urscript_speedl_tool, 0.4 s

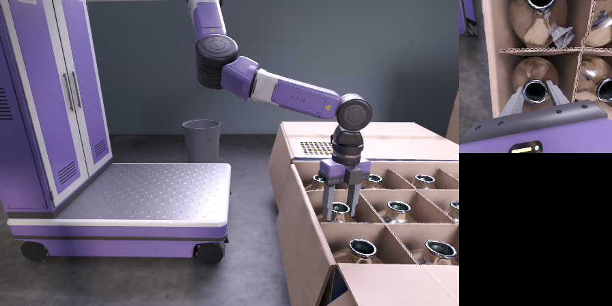R 274 408 635, 1 100 0, 97 -1 23, 55. Camera 739, 0 36 93, 100 1 0

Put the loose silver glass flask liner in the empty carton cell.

speedl(in_tool([0.000, 0.000, -0.007, 0.00, 0.00, 0.00]), a=5)
rq_move(56)
